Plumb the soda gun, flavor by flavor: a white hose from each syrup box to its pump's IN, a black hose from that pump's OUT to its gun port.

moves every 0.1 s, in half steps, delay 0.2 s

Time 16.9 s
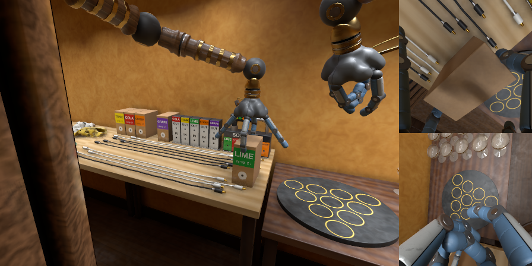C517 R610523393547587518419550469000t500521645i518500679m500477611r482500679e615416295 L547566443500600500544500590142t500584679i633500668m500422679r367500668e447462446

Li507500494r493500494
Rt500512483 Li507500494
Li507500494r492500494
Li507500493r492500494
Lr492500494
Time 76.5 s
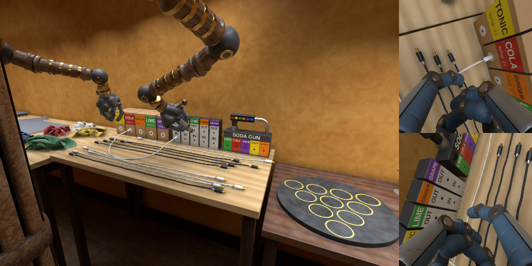C517 R488570501569567527438574473000t500523643i517500679m500476604r482500679e518475432 L365569552495591541489458590000t500479644i518500678m500524607r482500679e273479489

R588516457504552493500e502530479 L510518485513454506500
R585526465503552495500t500510485e497530483 L510522485513454506500
R580534473501548496500 L509526487514456507500t500489484
R573546481499544494500t500510485 L510540485521464511500t500489485
R568552487499540494500t500510484 L508562484531478522500
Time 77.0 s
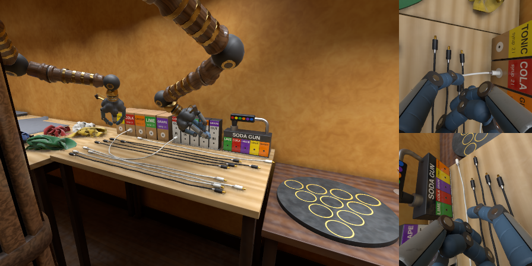C517 R511577490577564493437577505000t500523642i517500679m500476604r482500679e519484425 L366574549473586543455449573000t500478644i518500678m500524606r482500679e287493490

R562558493501534496500t500510485 L508576481536488529500
R555562500501530496500 L507578483538492530500t500489483
R541552503501524496500 L505562484530494524500t500489483
R519526500t500509486 L504530491516498513500
R503504499 L501506496
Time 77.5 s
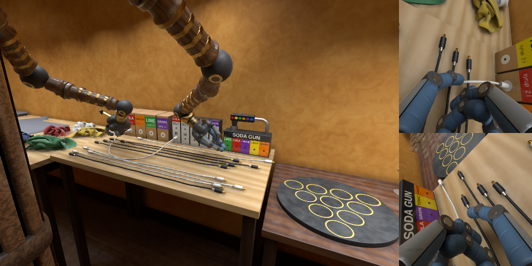C517 R527592488573560467445580524000t500523643i517500679m500476603r482500679e508494428 L367592546449562560461421548000t500478644i518500678m500524607r482500679e309506489

hold
R498496499t500510485 L498498499500500500500t500489484m500502506
R500498500500500500500 Lt500489484
Rt500510485
hold
